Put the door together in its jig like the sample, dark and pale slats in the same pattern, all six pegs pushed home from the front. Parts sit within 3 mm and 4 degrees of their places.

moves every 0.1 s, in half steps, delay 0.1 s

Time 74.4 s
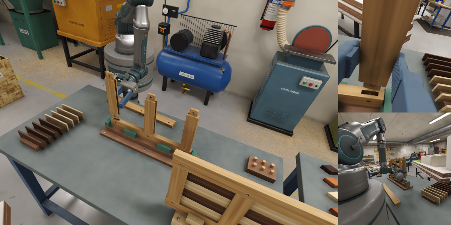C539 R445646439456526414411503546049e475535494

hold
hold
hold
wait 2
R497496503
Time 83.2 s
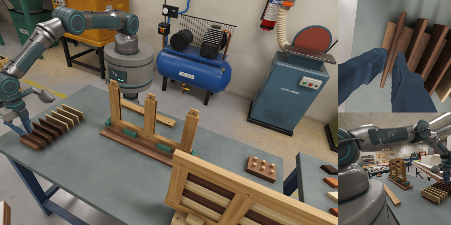C539 R356675411500600500543500590013e397570487

hold
R510516500
R517534496
R522546492
R521544491
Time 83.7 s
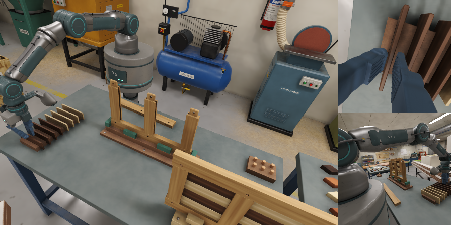C539 R359681410500600500543500590013e398574485

R521536493
R515524493
R507510496
hold
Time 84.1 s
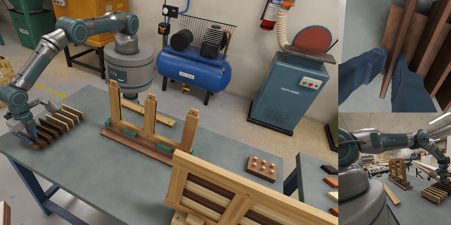C539 R361688408500600500543500590013e400580484

hold
R501494502500500500487
R501496502
hold
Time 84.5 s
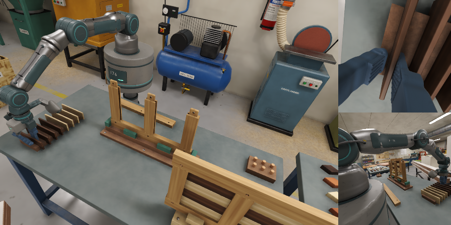C539 R361688408500600500543500590007e400580484

hold
hold
hold
R503476503
R503452503
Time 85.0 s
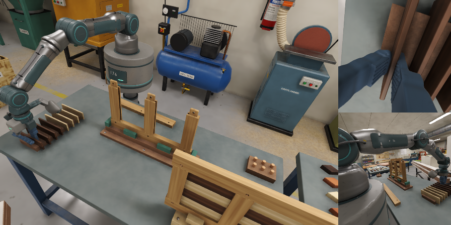C539 R361687408500600500543500590007e400579484

R508434501
R518432500
R543428493504500499500
R568426488507500499500
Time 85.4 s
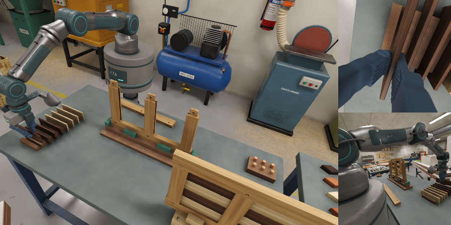C539 R365673407500600501543499590007e403568485

R587432486
R592438486506500501500
R594442488506500498500
R595444489506500498500
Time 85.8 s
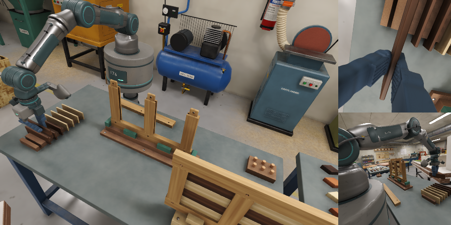C539 R382661404500600504543496590007e411559484

R595444489504500499500
R596444491
R596446491503498500500
R596446491
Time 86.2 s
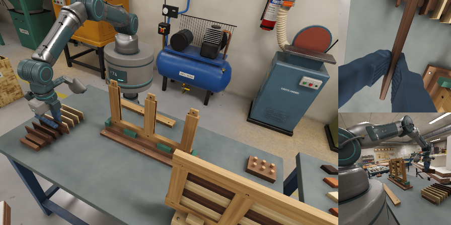C539 R404649401499600507542494590007e424550483

R596448494504500499500
R597448495
R596450496
R596448496
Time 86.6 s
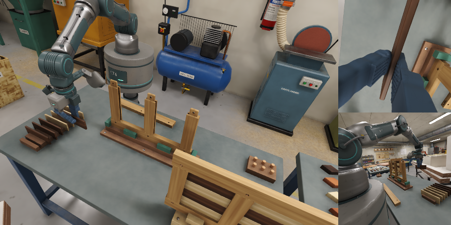C539 R425638399499600509543492590007e435545484

R597448498500500500500
R598448500
R598450502
R596452504
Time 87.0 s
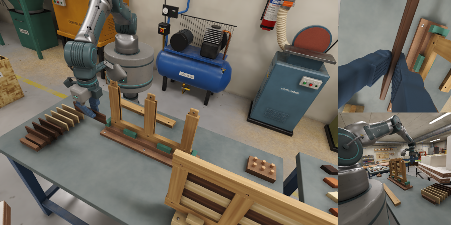C539 R444629399499600509543492590007e443542485

R596450504500500500500
R598450505
R599452507498498501500
R597452508497498500500
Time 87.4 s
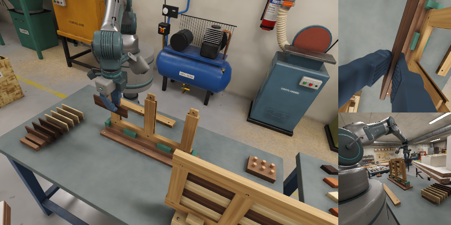C539 R464619399498600509543493590007e454540487

R597452508497500500500
R597452511497500500500
R600456514494500499500
R599460517
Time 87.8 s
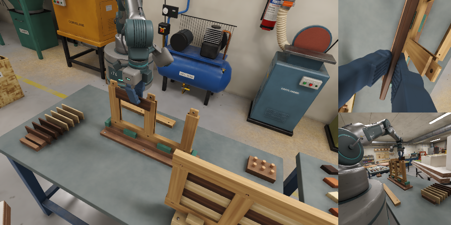C539 R488609401497600506542496590007e467539489

R601462518496500498500
R601470518495500497500
R602480523495500497500
R596490525495500497500
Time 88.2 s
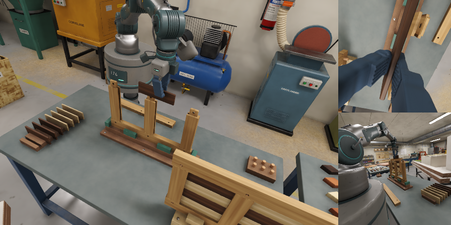C539 R507603403498600503543498590007e474541491

R573506520
R545518514497500497500
R519514508
R504502505
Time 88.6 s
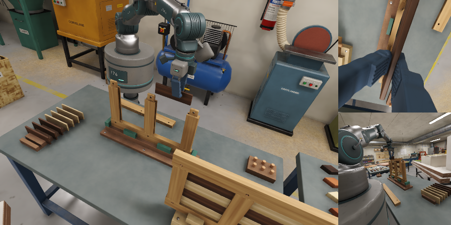C539 R522606406500600500542500591007e482542493

hold
hold
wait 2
R495498507
hold
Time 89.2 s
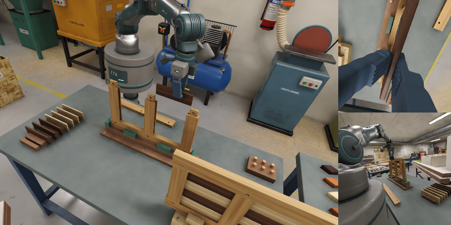C539 R521606406500600500542499591007e482542493

R495496507
hold
hold
R498514504498502501500
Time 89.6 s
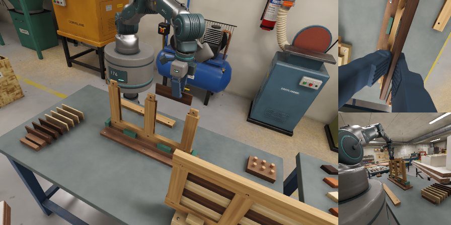C539 R521606407500600500542500591007e482542493

R498532504
R498540504
R498536504
R498530504
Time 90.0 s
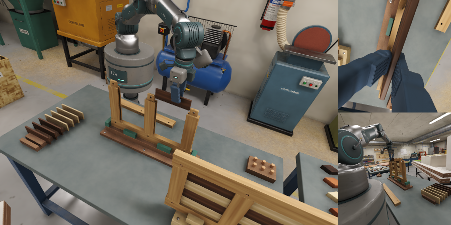C539 R521614407500600500543500590007e482542493

R498524504
R498512504
hold
hold
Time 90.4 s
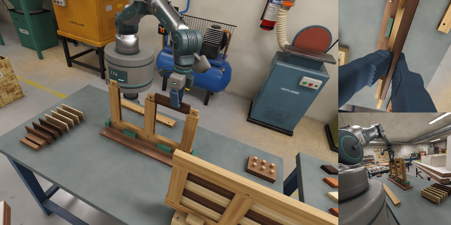C539 R521617407500600500543500590007e482542493

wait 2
R500524503
R500554503
R498582504
R498590504
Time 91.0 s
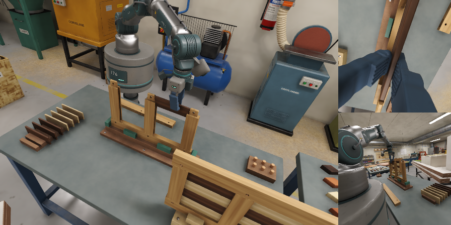C539 R521625407500600500543500590007e483545492

R498598504
R498598501
R498598504
R498592504
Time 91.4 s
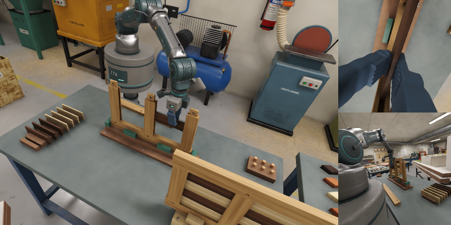C539 R521647406499600500543500590007e484554488

R498576504
R500556503
R500536503
R498522504
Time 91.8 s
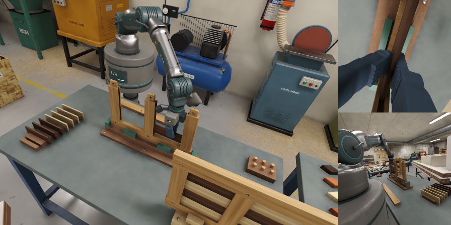C539 R521661406500600500543500590007e485560487

R498510504
hold
hold
R498498501500500500510
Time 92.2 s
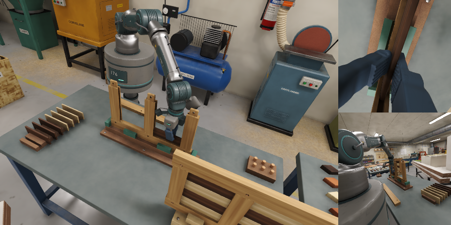C539 R521665407500600500543500590007e485561486

R498498501500500500507
hold
hold
R498484504
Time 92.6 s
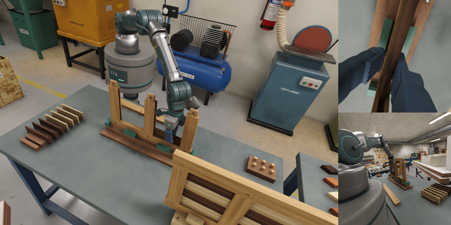C539 R521665406500600500543500590016e485562486

R499466506
R499440506
R499416506
R500398503
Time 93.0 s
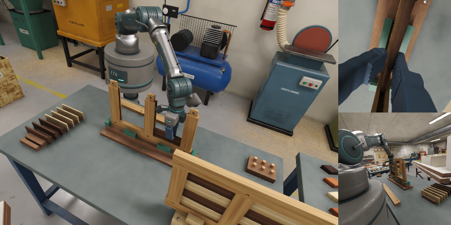C539 R521657407500600500543500590014e485555488

R500392503
R494408502
R483436498
R460466489503500500500
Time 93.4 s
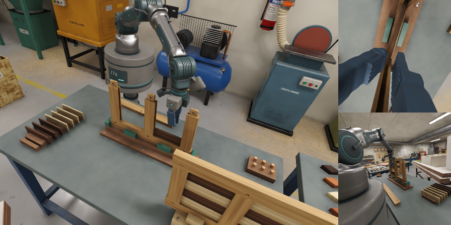C539 R521637407500600500543500590014e483547491

R431486479504500499500
R406496477506500498500
R393500480506500498500
R391500484506500498500
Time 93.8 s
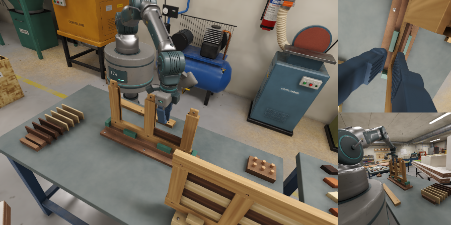C539 R505635402501600503543497590014e473547487

R390500489506498498500
R388502493506498498500
R388504499504498499500
R387508505506500501500
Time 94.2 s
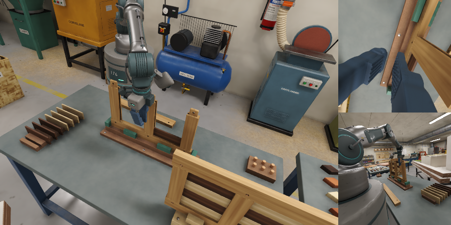C539 R482636399503600508542492590014e461546484

R388512509506500501500
R391518512504500499500
R391520515
R393524518500502500500
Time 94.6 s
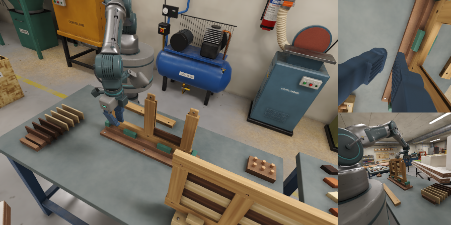C539 R458639400504599511542488590014e449545484

R394530522500504500500
R397534526
R398536527498504501500
R400536533
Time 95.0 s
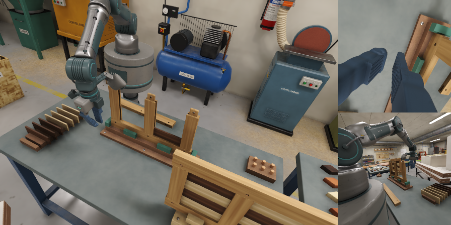C539 R436646404505599511543488589014e438544484

R402538539498504501500
R406540546
R408540552497502503500
R412538557
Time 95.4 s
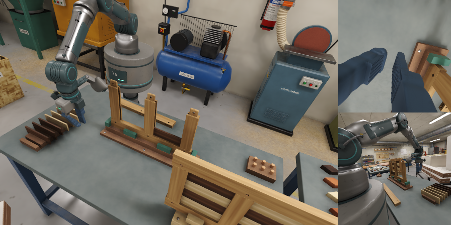C539 R416655413505599510545489589014e427542487

R417536563496500501500
R419536569496498501500
R423534574495498504500
R426534577495498504500
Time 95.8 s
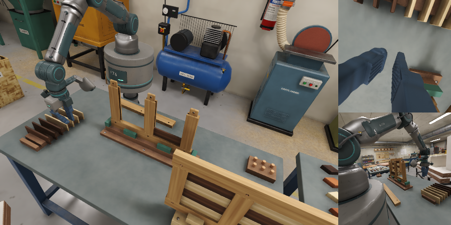C539 R398664426504600507545492589014e417538492

R427532578495498504500
R428532580495498504500
R431530580495498504500
R442524571495498504500
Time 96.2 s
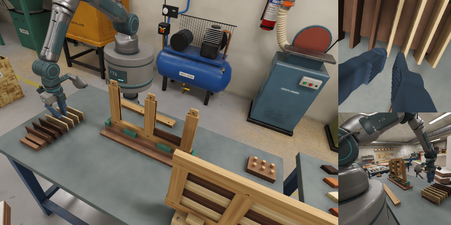C539 R383672442502600503544497590014e407535498

R457518558495498504500
R476510538
R491504518
hold
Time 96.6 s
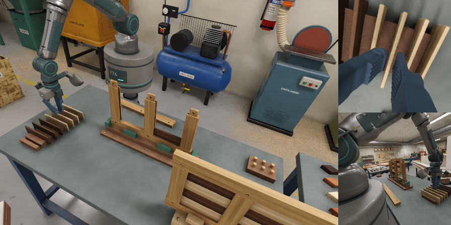C539 R374675452500600500542500591014e402534501

hold
hold
hold
hold
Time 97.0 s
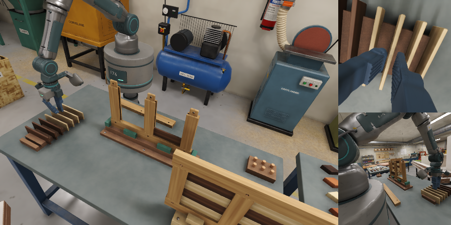C539 R374676452500600500543500591014e402534501

R504498499
hold
hold
hold
R510514497
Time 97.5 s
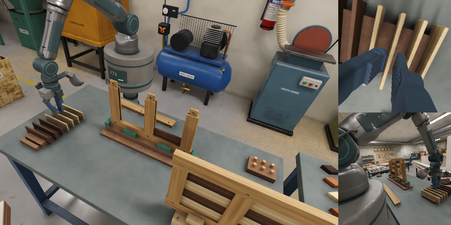C539 R375676452500600500543500591014e403534500

R519532492498500501500
R525546490
R525544490
R521536491
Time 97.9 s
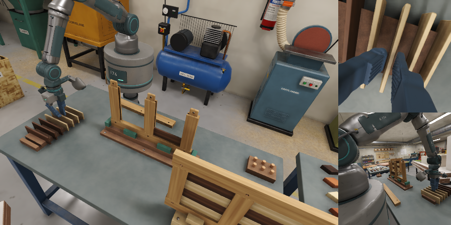C539 R379683450499600500543500591014e404540496

R512524493
R506510495
R503502500
hold
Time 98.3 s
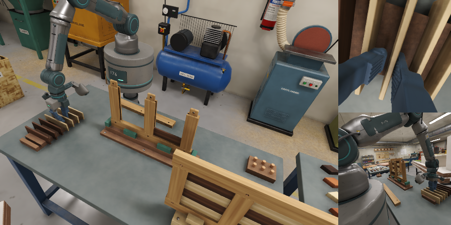C539 R381688448499600500543500591014e404543494

R501498502500500500486
hold
hold
hold
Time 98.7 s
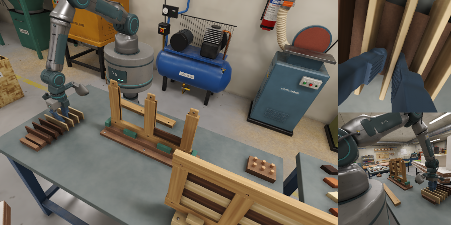C539 R381688448499600500542500591007e404543494

hold
hold
hold
hold
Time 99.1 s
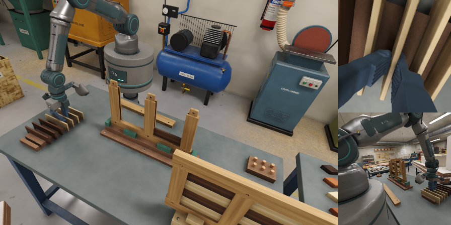C539 R381688448499600500542500591007e404543494

hold
hold
hold
hold
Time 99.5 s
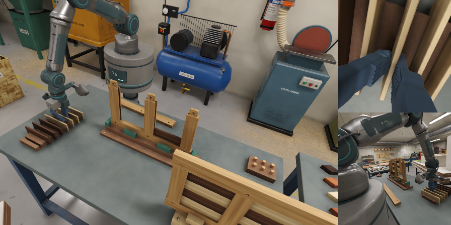C539 R381688448499600500543500591007e404543494

R501474502
R501450502
R505434496500502500500
R514430486502502499500
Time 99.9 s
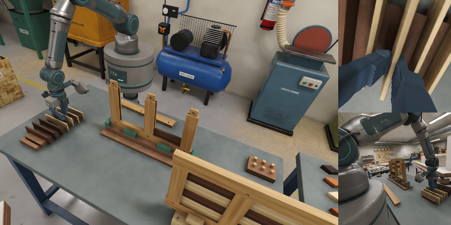C539 R381682448499600500543501590007e406537497

R532428463505504496500
R549430444508506494500
R563436432508508494500
R568442428506508495500
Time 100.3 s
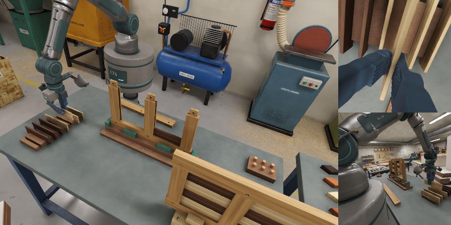C539 R387669441502600503545497589007e411533497

R572446430505508496500
R575450433505508496500
R577450436503506497500
R580450440502506496500
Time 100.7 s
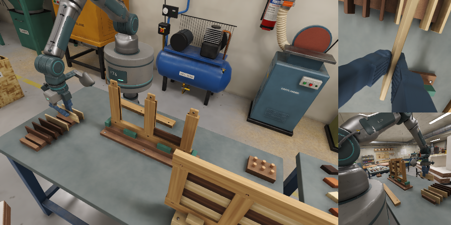C539 R404656425505600508551491585007e423535492

R585450446500504497500
R589450450502504499500
R592450458
R594450464500500500500
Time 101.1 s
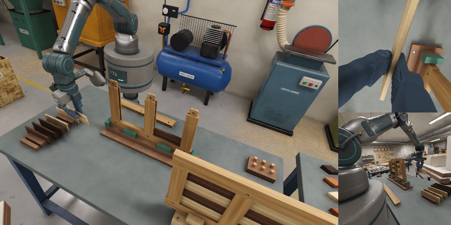C539 R422646413506599509554489583007e433536489

R596450472498498501500
R598448481500498503500
R598448487500496503500
R598448490
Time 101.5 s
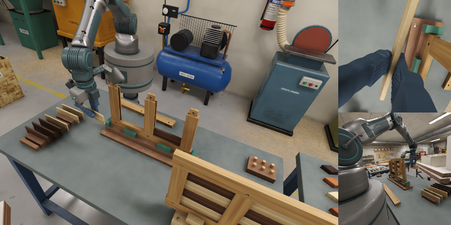C539 R443636407504600509553490584007e444535489

R597448492500496503500
R597446495500496503500
R598444497498496501500
R598444497497496500500
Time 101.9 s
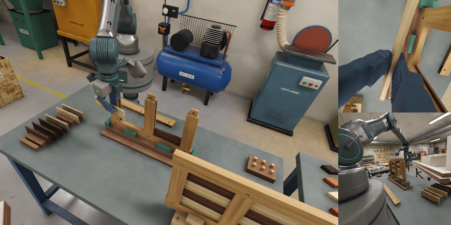C539 R461626405501600509551492585007e453534490

R597442498497496500500
R597444498497496500500
R598444500496496501500
R599448504496494501500
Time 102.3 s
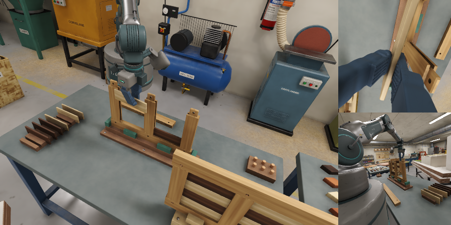C539 R485614404500600507549494587007e465535491

R602450507494494499500
R601454510494496499500
R601466513494496499500
R600480514494494499500
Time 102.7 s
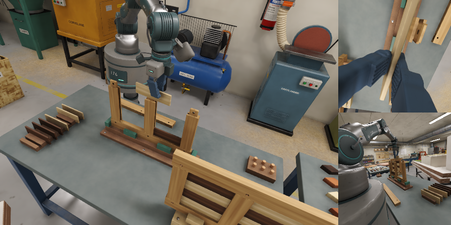C539 R507604405499600503546498589007e476539492

R578502513494496499500
R549518512496498498500
R519516508
hold
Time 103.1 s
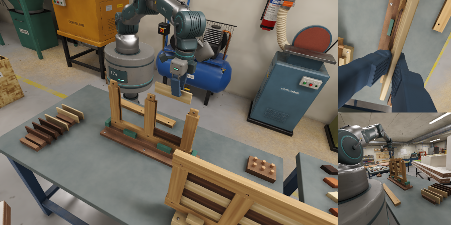C539 R521605407499600500543500590007e482542493

hold
R498496504
hold
hold
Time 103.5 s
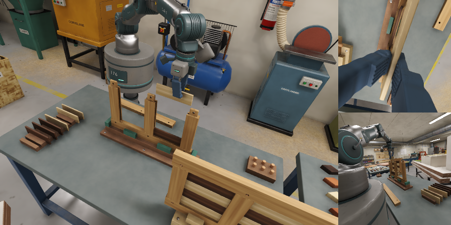C539 R522606406500600500543500590007e482542493

R498506504
R495514504501498502500
R495526504
R497532503
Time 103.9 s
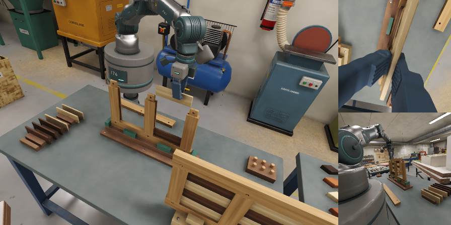C539 R521609406499600501542500591007e483543493

R498532504
R498528504
R498522504
R498518504
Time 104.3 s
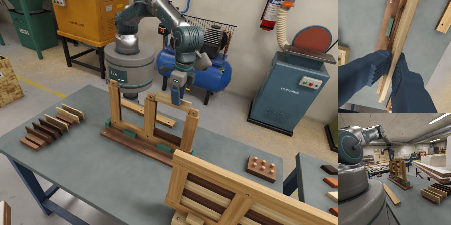C539 R521615406499600501542500591007e483544492

R498510504
hold
hold
hold
hold
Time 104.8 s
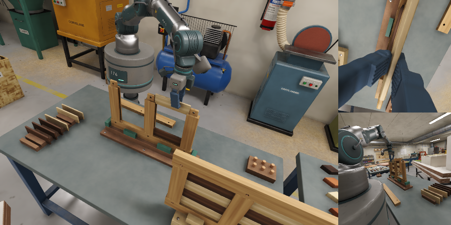C539 R521618406499600501542500591007e483544492

hold
R497494505
hold
hold
hold
